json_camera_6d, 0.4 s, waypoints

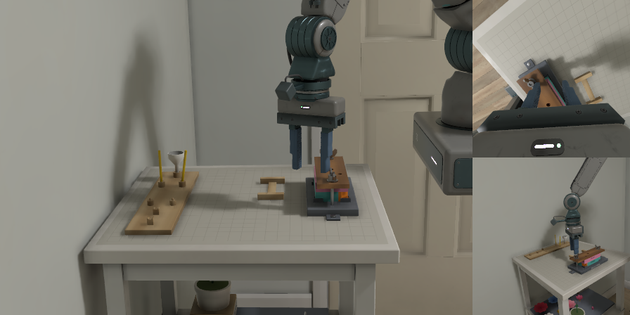R 134 11 1216, 3 97 26, -87 -11 49, 44. Base. Camera 1242, -4 -96 -26
{"arm": {"position": [0.134, 0.011, 1.216], "rotation": [-0.500, 0.235, -0.834, -0.866, -0.105, 0.489], "gripper": 0.044}, "base": [0.000, 0.000, 0.000]}

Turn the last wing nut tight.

{"arm": {"position": [0.163, 0.013, 1.205], "rotation": [-0.430, 0.249, -0.868, -0.902, -0.087, 0.422], "gripper": 0.044}, "base": [0.000, 0.000, -0.001]}
